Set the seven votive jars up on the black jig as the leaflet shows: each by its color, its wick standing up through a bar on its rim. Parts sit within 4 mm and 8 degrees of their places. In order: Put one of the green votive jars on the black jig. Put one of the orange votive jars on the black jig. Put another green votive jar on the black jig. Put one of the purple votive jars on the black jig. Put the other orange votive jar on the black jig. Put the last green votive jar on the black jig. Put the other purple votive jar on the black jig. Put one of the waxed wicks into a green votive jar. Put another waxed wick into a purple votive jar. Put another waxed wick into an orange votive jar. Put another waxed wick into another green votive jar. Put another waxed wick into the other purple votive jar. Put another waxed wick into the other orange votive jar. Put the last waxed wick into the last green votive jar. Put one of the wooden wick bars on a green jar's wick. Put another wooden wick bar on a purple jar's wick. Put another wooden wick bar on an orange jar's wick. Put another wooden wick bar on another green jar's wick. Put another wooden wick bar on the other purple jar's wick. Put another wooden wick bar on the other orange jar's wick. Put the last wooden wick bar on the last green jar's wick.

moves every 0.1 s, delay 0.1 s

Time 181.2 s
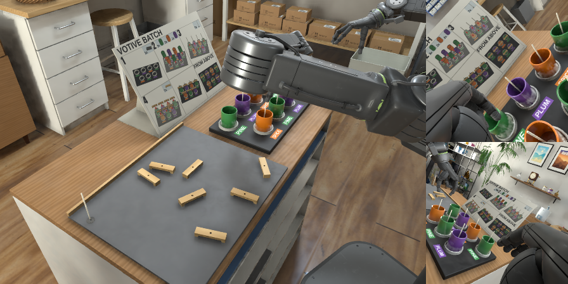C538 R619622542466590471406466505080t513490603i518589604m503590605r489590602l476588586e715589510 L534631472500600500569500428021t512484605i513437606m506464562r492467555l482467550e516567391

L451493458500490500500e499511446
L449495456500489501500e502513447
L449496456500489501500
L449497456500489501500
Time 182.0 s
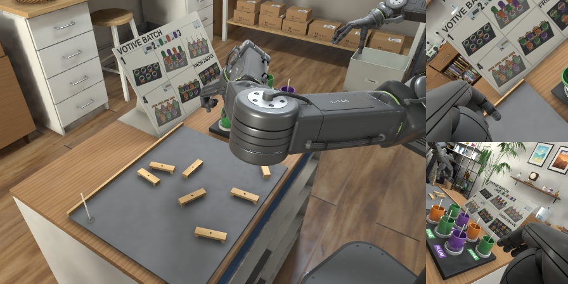C538 R619622542466590472406466505080t513490603i518589604m503590605r489590602l476588586e715589510 L500628444500600500584500446021t512484605i513437606m506464562r492467555l482467550e518577357

L449499457500489501500
L449500457500489501500
L449500456500489501500
L449500456500489501500
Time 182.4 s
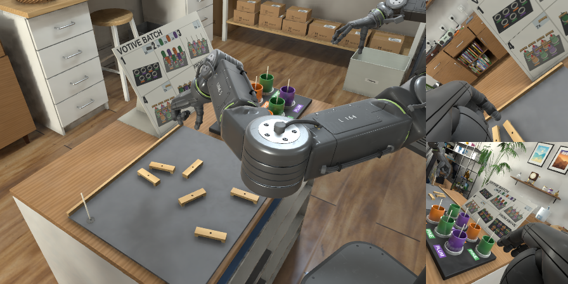C538 R619622542466590472406466505080t513490603i518589604m503590605r489590602l476588586e715589510 L482628430500600500590500457021t512484605i513437606m506464562r492467555l482467550e522583347

L449500456500489501500
L449501457499490500500
L449501457499490500500
L449501458500490501500
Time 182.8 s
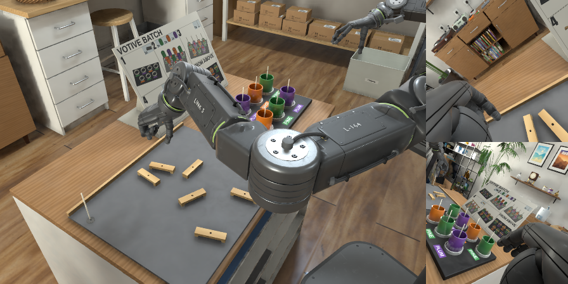C538 R619622542466590472406466505080t513490603i518589604m503590605r489590602l476588586e715589510 L464629416500600500595500468021t512484605i513437606m506464562r492467555l482467550e525586342

L449502457500489501500
L449503457500489501500
L449504457500489501500
L450506459499490502500
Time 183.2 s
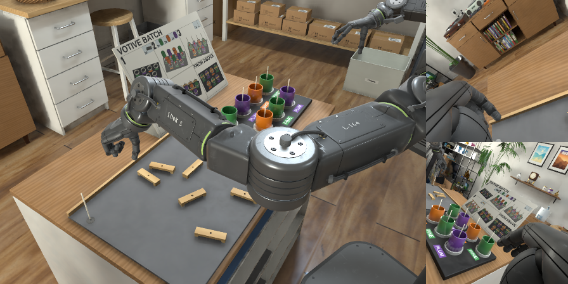C538 R619622542466590472406466505080t513490603i518589604m503590605r489590602l476588586e715589510 L447630401501600500598499480021t512484605i513437606m506464562r492467555l482467550e524585343

L453507461499490502500
L459508467499491502500e489491525
L468509474500493502500
L478509482500495502500
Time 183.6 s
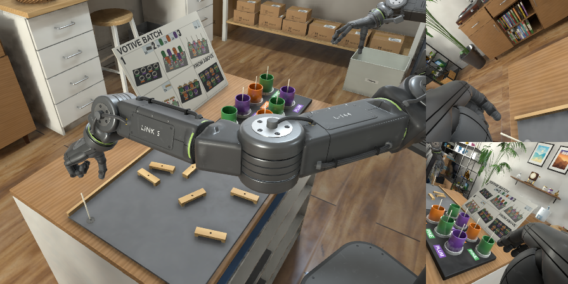C538 R619622542466590472406466505080t513490603i518589604m503590605r489590602l476588586e715589510 L431633389501600500600499491021t512484605i513437606m506464562r492467555l482467550e521583349

L487509490
L493507495
hold
hold
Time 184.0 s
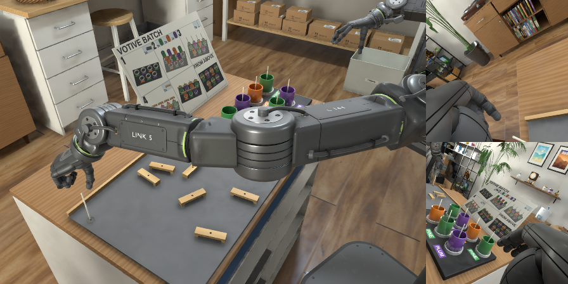C538 R619622542466590472406466505080t513490603i518589604m503590605r489590602l476588586e715588510 L426636385500600500600500494021t512484605i513437606m506464562r492467555l482467550e519583354

hold
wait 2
L502499501
L503499502
hold
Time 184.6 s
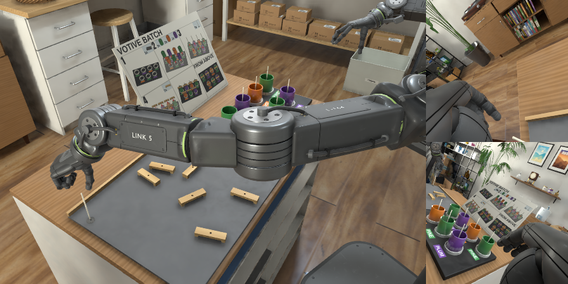C538 R619622542466590472406466505080t513490603i518589604m503590605r489590602l476588586e715588510 L426636385499600500600501494021t512484605i513437606m506464562r492467555l482467550e519583355

hold
hold
hold
L501504499500499499500t500495500i500507500
L502510498
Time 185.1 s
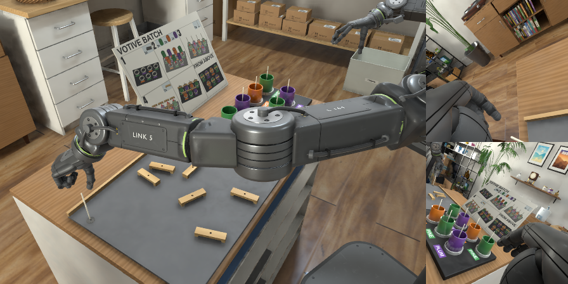C538 R619622542466590472406466505080t513490603i518589604m503590605r489590602l476588586e715588510 L426637385499600500600501494021t512484605i513437606m506464562r492467555l482467550e519583354

L502517498t500495500i500507500
L502521498t500495500i500505500
L501518499t500495500
L501513499t500499500i500503499
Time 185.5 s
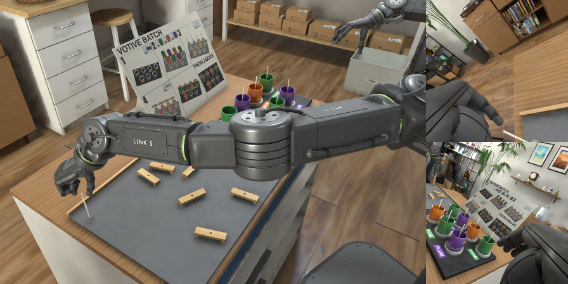C538 R619622542466590472406466505080t513490603i518589604m503590605r489590602l476588586e715589510 L427643385500600500600500495010t513477605i513446606m506464562r492467555l482467550e519584355

Lt500498500i500500499
L501502499
Li500499500
hold
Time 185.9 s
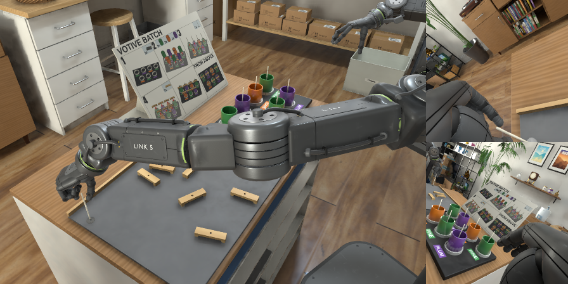C538 R619622542466590472406466505080t513490603i518589604m503590605r489590602l476588586e715588510 L427645385500600500600500495007t513475605i513447605m506464562r492467555l482467550e518585356

hold
Lt500494500i500504501
hold
Lt500494500i501506500
Lt500494499i501508499
Lt500495500i501507499
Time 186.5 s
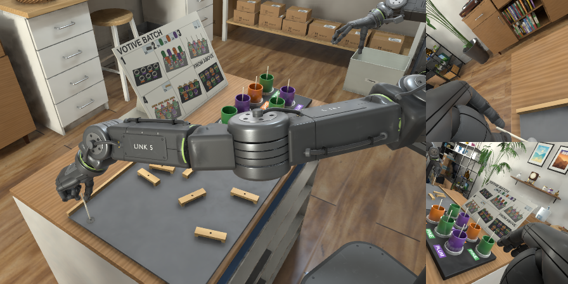C538 R619622542466590472406466505080t513490603i518589604m503590605r489590602l476588586e715588510 L427645385500600500600500495000t513469605i513451606m506464562r492467555l482467550e518585356

Lt500498499i500504499
Lt500499499i500501499
Lm500500499l500500499
Lr500500499
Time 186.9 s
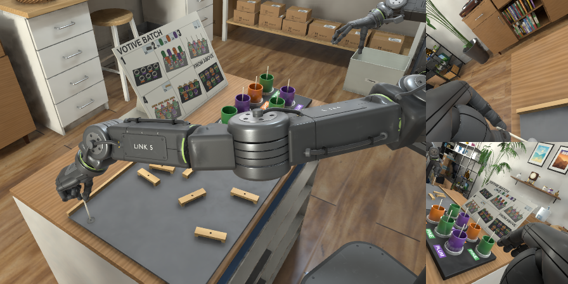C538 R619622542466590472406466505080t513490603i518589604m503590605r489590602l476588586e715588510 L427645385500600500600500495000t513468605i514455606m506464562r492467555l482467550e518585356

hold
hold
L502495500
L501490500
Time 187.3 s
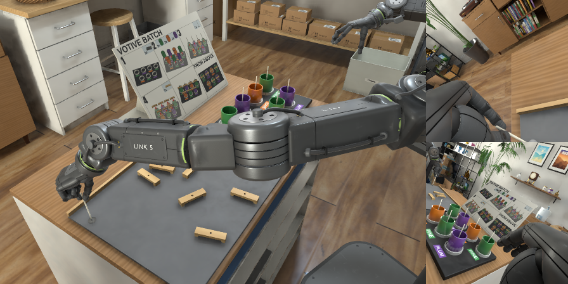C538 R619622542466590472406466505080t513490603i518589604m503590605r489590602l476588586e715588510 L427645385500600500600500495000t512468604i514454605m506464561r492467554l482467549e518585356

L501481500
L502474502
L508471508
L515472516
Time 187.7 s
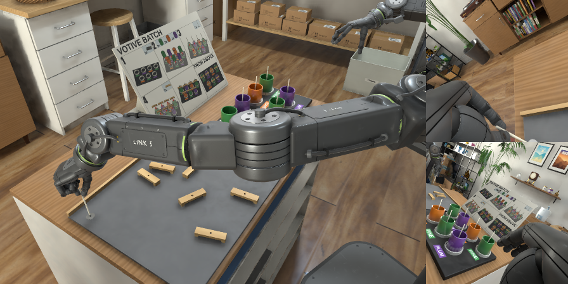C538 R619622542466590472406466505080t513490603i518589604m503590605r489590602l476588586e715588510 L427640385500600500600500495000t512468604i514454605m506464561r492467554l482467549e519584355

L526475528
L535479539
L542483546
L545486550
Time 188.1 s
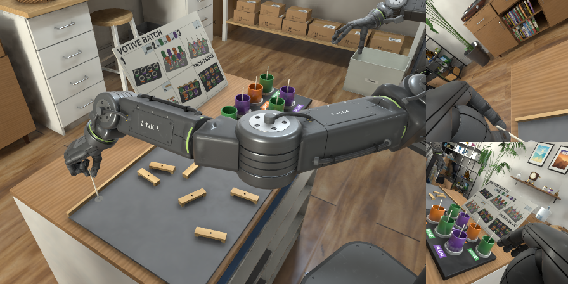C538 R619622541466590472406466505080t513490603i518589604m503590605r489590602l476588586e715589511 L434632393500600500600500495000t512468604i514454605m506464561r492467554l482467549e521583350

L546489552
L547491553
L547493553
L547494553e493490519
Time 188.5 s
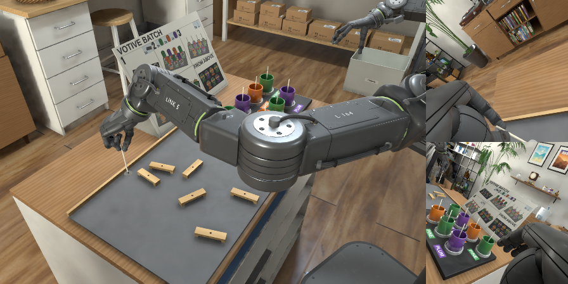C538 R619622542466590472406466505080t513490603i518589604m503590605r489590602l476588586e715589511 L449628410499600500600501495000t512468604i514454605m506464561r492467554l482467549e521582350

L547495553e491486525
L547496553t501498500
L548496553
L547497553
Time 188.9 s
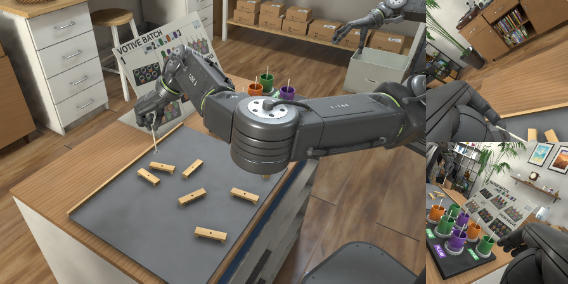C538 R619622542466590472406466505080t513490603i518589604m503590605r489590602l476588586e715589511 L464626428499600500600501495000t513467604i514454605m506464561r492467554l482467549e519579356

L547497553e492482541
L547498553e494477546
L547498552e498471551
L547498552e501471554
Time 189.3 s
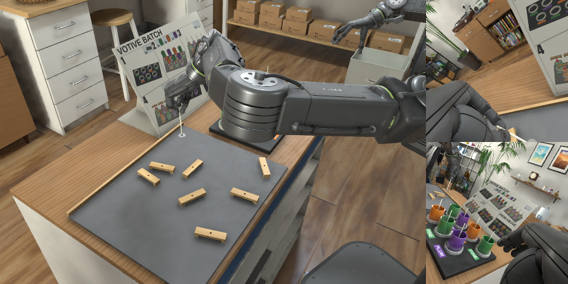C538 R619622542466590472406466505080t513490603i518589604m503590605r489590602l476588586e715589510 L480625446500600500600500495000t513467605i514454605m506464561r492467554l482467549e516573369

L546498552e505472557
L546498551e509474559
L545499550e515472560
L542499547e521470559
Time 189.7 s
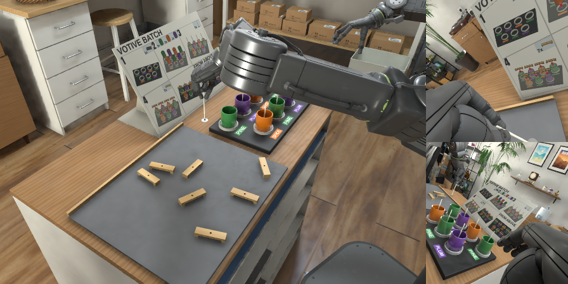C538 R619622542466590472406466505080t513490603i518589604m503590605r489590602l476588586e715589510 L495625464500600500600500495000t513467605i514454605m506464561r492467554l482467549e517563388

L535499539e521476550
L528498530e519482539
L519499520e515488527
L512499512e511491518
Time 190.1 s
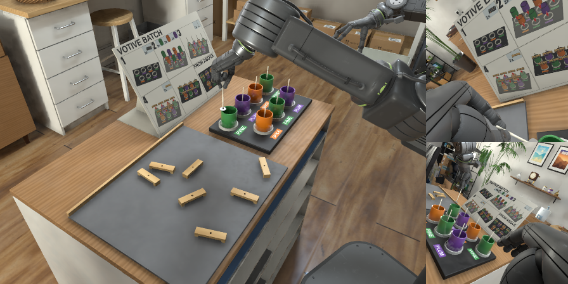C538 R619622542466590472406466505080t513490603i518589604m503590605r489590602l476588586e715589510 L508625478500600499600500495000t513467605i514454605m506464561r492467554l482467549e524555405

L506499506
hold
hold
hold
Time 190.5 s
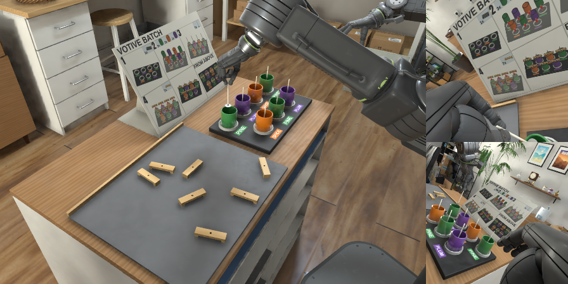C538 R619622542466590472406466505080t513490603i518589604m503590605r489590602l476588586e715589510 L511625482500600500600500495000t513467605i514454605m506464561r492467554l482467549e527552410

hold
hold
L499500498t499499500
L499500497
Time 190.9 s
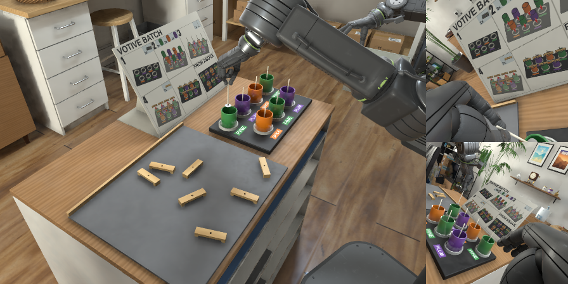C538 R619622542466590472406466505080t513490603i518589604m503590605r489590602l476588586e715589510 L511625482500600500600500495000t513467605i514454605m506464561r492467554l482467549e527552410

Lt500499499
hold
hold
hold
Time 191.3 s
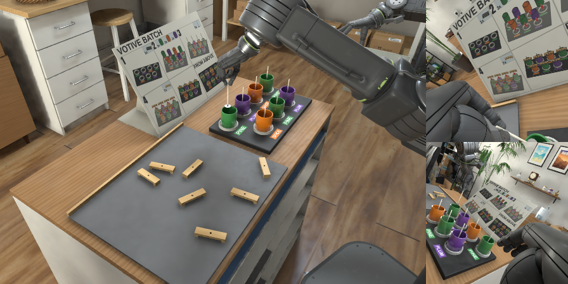C538 R619622542466590472406466505080t513490603i518589604m503590605r489590602l476588586e715589510 L511625481500600500600500495000t513467604i514454605m506464561r492467554l482467549e526553409

L502504498
L503509497
L504519497
L503526498
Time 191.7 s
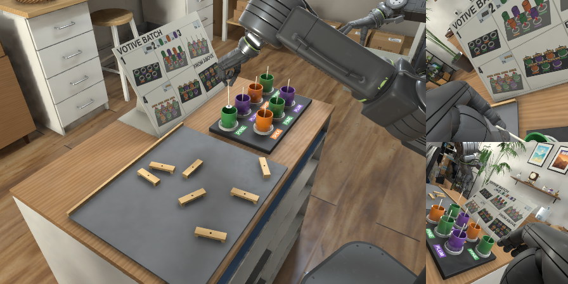C538 R619622542466590472406466505080t513490603i518589604m503590605r489590602l476588586e715589510 L512626481500600500600500495000t513467604i514454605m506464561r492467554l482467549e526553409

L502530498
L501530498e499513510
L501525498
L500519499
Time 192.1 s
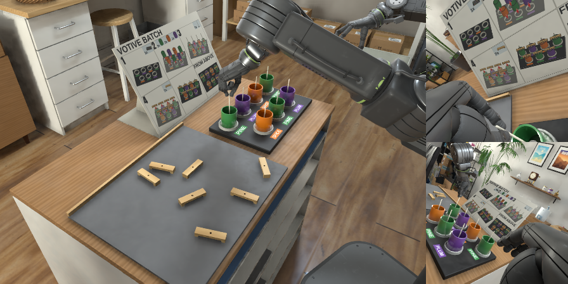C538 R619622542466590472406466505080t513490603i518589604m503590605r489590602l476588586e715589510 L512636480500600499600500495000t513467604i514454605m506464561r492467554l482467549e525557412

L500513499
L500508499
L500504499
hold
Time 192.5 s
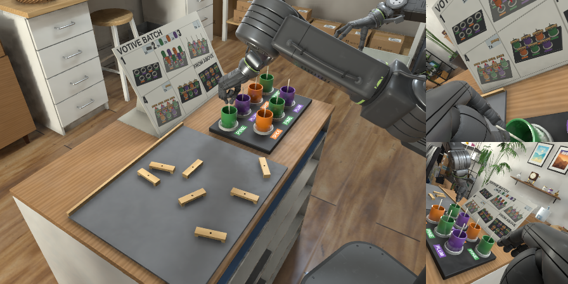C538 R619622542466590472406466505080t513490603i518589604m503590605r489590602l476588586e715589510 L512641481500600500600500495000t513467604i514454605m506464561r492467554l482467549e525560414

hold
hold
Li500501500
Lt500501500i500501500
Li500499500
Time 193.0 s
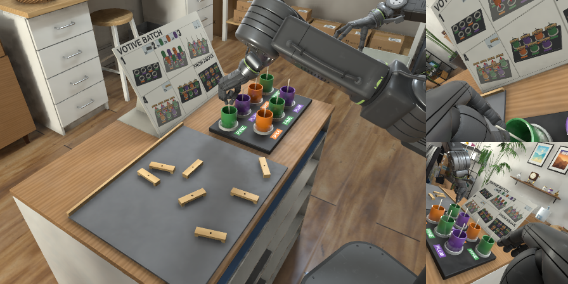C538 R619622542466590472406466505080t513490603i518589604m503590605r489590602l476588586e715589510 L512642481500600500600500495000t513467604i514454606m506464561r492467554l482467549e525560414

Lt500502500i500498500
Lt500502500i500497500
Lt500505500i499494500
Lt500510500i499490500m500500501r500500501l500500501
